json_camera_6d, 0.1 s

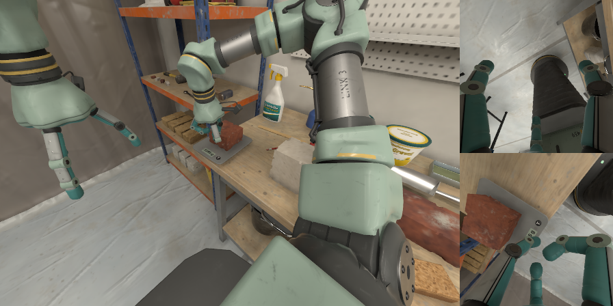R -52 -53 579, 11 67 73, -66 61 -45, 9, tips 0 0 147, 17 10 108, -17 9 108. L -269 11 331, 0 77 64, 71 -45 54, 142, tips 0 82 147, 71 -41 147, -71 -41 147. Camera 453, 0 -77 -64
{"right": {"position": [-0.052, -0.053, 0.579], "rotation": [0.746, 0.432, -0.507, -0.656, 0.605, -0.450], "gripper": 0.009, "thumb": [0.000, 0.000, 0.147], "index": [0.017, 0.010, 0.108], "middle": [-0.017, 0.009, 0.108]}, "left": {"position": [-0.269, 0.011, 0.331], "rotation": [-0.702, -0.458, 0.545, 0.712, -0.450, 0.540], "gripper": 0.142, "thumb": [0.000, 0.082, 0.147], "index": [0.071, -0.041, 0.147], "middle": [-0.071, -0.041, 0.147]}}

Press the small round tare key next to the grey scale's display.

{"right": {"position": [-0.057, -0.075, 0.553], "rotation": [0.746, 0.430, -0.509, -0.656, 0.606, -0.450], "gripper": 0.010, "thumb": [0.000, 0.000, 0.147], "index": [0.017, 0.010, 0.109], "middle": [-0.017, 0.009, 0.109]}, "left": {"position": [-0.269, 0.011, 0.331], "rotation": [-0.703, -0.458, 0.544, 0.712, -0.450, 0.539], "gripper": 0.142, "thumb": [0.000, 0.082, 0.147], "index": [0.071, -0.041, 0.147], "middle": [-0.071, -0.041, 0.147]}}
